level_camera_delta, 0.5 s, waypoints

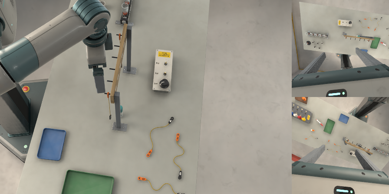R -93 937 522, 0 100 0, -14 0 99, 128. L -79 887 977, 0 100 0, 14 0 -99, 128. Base. Camera 1652, 5 91 42, 100 -5 0

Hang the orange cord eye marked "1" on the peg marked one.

R519550528521540491420 L503501497500500500500
